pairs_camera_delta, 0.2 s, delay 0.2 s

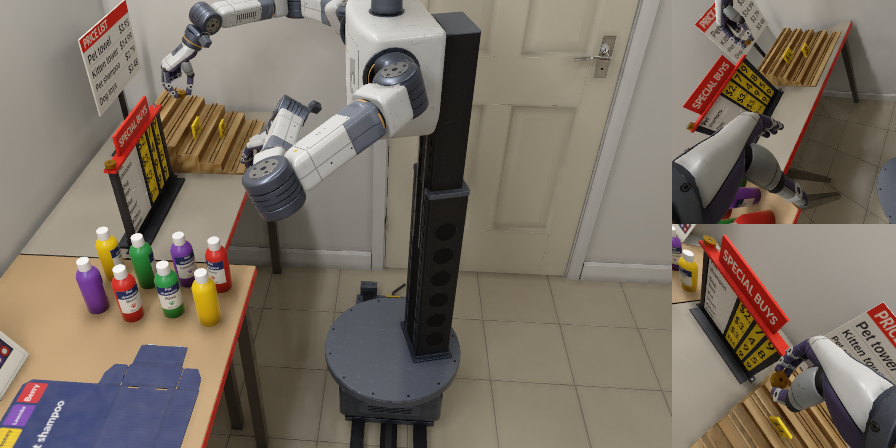R -450 -384 1793, 3 79 61, -95 21 -23, 20, tips 15 27 125, 24 62 126, 7 61 125, -10 40 59, -20 38 54. L -168 -145 1599, 2 79 61, 74 40 -54, 96, tips 15 12 123, 21 -106 124, 4 -106 125, -13 -107 122, -28 -104 102. Base. Camera 1855, -2 -79 -61

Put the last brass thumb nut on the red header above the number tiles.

R: position x=-45 y=-2 z=-15 rotation rx=-0.5 ry=-9.0 rz=-6.7 grip=-15 thumb thumb_x=+1 thumb_y=+10 thumb_z=-2 index index_x=-1 index_y=-5 index_z=-1 middle middle_x=+0 middle_y=-4 middle_z=-1 ring ring_x=+0 ring_y=-1 ring_z=+0 little little_x=+1 little_y=+0 little_z=+0 | L: position x=+0 y=+0 z=+0 | base forward=+0 left=+0 turn_left=+0.0
